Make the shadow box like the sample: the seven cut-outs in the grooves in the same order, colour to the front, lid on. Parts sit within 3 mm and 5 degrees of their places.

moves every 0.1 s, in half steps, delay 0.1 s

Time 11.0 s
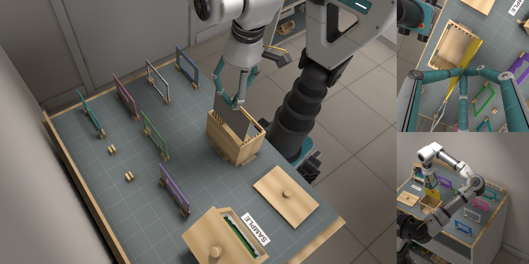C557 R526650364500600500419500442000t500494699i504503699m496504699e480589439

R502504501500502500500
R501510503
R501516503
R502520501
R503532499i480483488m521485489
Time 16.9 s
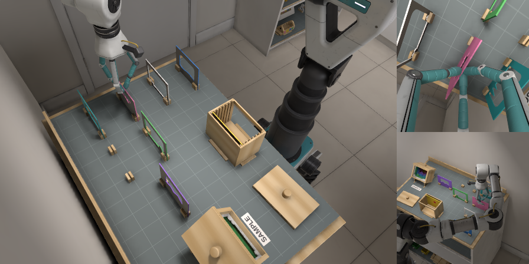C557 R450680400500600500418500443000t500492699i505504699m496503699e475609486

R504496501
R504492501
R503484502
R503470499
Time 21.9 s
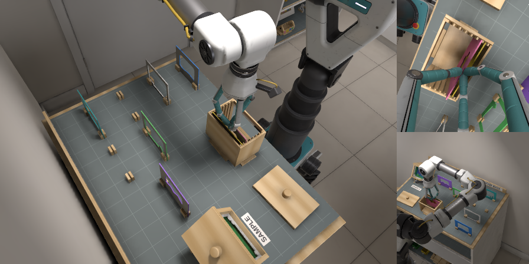C557 R528675366499600499418499443000t500493698i505503698m497503699e478599439

Rt500499500i501501500m499501500
R503496499t500499499i501501499m499501499
R503488499t500498499i502501499m498501499
R499474494t500494500i505502500m493503500
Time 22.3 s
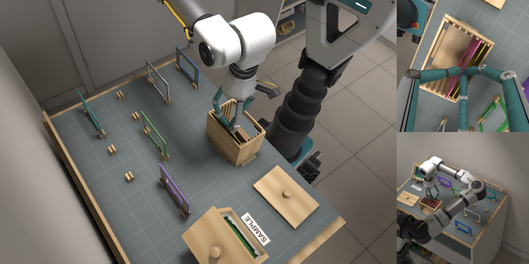C557 R528676366499600499418499443004t500490698i507505699m495505699e477600439

R492460487i505502501m493503501
R469458461t500497501i504502501
R444466434
R424480410501498498500t500500501m499500500
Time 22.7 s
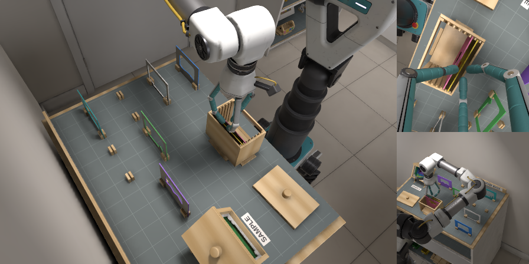C557 R525670363499600499418499443016t500485699i512507699m488508700e478598439

R414492399i501501500m499500500
R411498397e517508448
R411500397
R411502397
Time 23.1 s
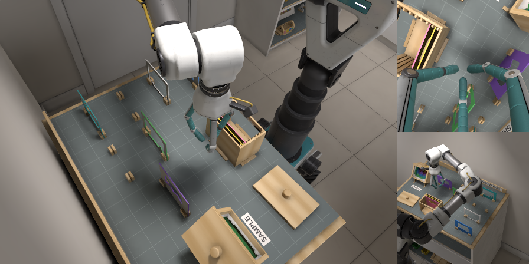C557 R510669346500600500418501443017t500485700i513508699m487508700e480599431

R413508398499498502500
R419526407
R429544419
R454554446
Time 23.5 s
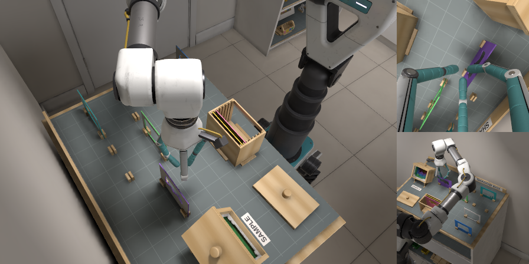C557 R495671329501600501418501442017t500485700i513508699m487508700e485601419

R478552472
R494536491
hold
hold
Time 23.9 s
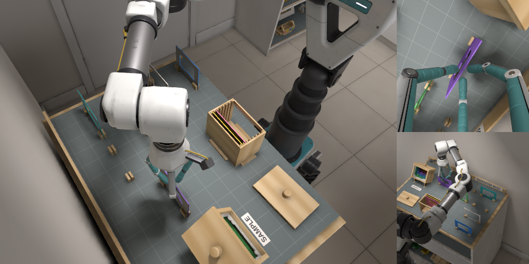C557 R490680324500600500419500442017t500485700i513508699m487508700e488606413

hold
hold
R504498501t500505500i496498500m504497500
hold
Rt500505500i497498500m504497500
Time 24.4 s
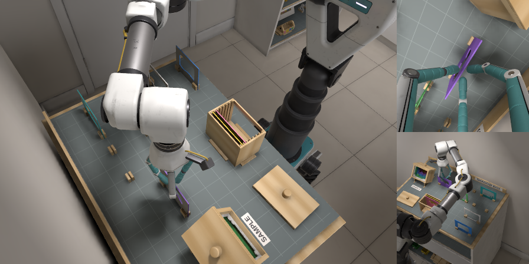C557 R490680324500600500418500442013t500487700i511507699m489506700e487606414

R504496501t500505500i496497500m505498500
Rt500505500m505498500
Rt500502500i496498500m501500500
R504498501t500500499i496497500
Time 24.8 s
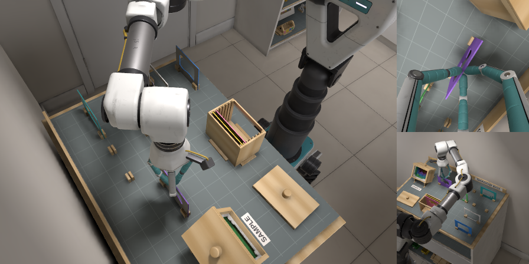C557 R491680324500600500418500442004t500492700i508505700m494505700e487606414

Rt500508497i492495497m509494496
Rt500516493i485490492m518488491
Rt500522491i479486488m524485488
Rm522486489
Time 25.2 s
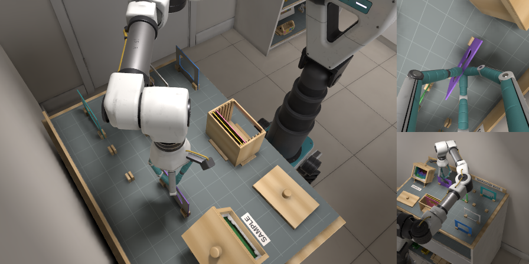C557 R491680324500600500418500442000t500494699i505504699m496504699e487606414

R503496499
R503490499t500519492m521485489
R503480499i480486489
R504460501
R503436502
